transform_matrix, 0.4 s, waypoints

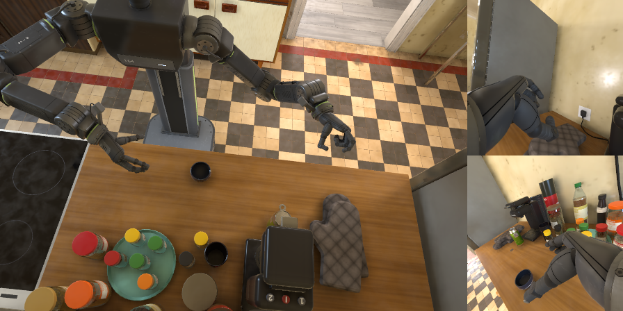R 481 76 199, -31 80 -52, 94 34 -4, 81, tips 13 -10 103, 18 89 104, 3 90 105, -11 90 102, -24 88 86. L 447 624 267, 90 -1 -44, -25 -82 -51, 23, tips 13 -15 91, 14 -64 92, 5 -37 62, -8 -34 56, -18 -33 50. Camera 826 325 962, -43 2 -90, -10 99 7
right matrix: -0.147 0.941 -0.306 0.481 0.500 0.337 0.798 0.076 0.854 -0.036 -0.519 0.199; gripper: 0.081; thumb: 0.013 -0.010 0.103; index: 0.018 0.089 0.104; middle: 0.003 0.090 0.105; ring: -0.011 0.090 0.102; little: -0.024 0.088 0.086
left matrix: 0.355 -0.255 0.900 0.447 -0.566 -0.825 -0.010 0.624 0.744 -0.505 -0.437 0.267; gripper: 0.023; thumb: 0.013 -0.015 0.091; index: 0.014 -0.064 0.092; middle: 0.005 -0.037 0.062; ring: -0.008 -0.034 0.056; little: -0.018 -0.033 0.050

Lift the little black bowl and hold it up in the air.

right matrix: -0.269 0.930 -0.249 0.480 0.695 0.366 0.619 0.138 0.667 -0.006 -0.745 0.160
left matrix: 0.508 -0.616 0.602 0.450 -0.641 -0.737 -0.213 0.582 0.575 -0.278 -0.769 0.193; middle: 0.005 -0.037 0.063; little: -0.018 -0.033 0.051
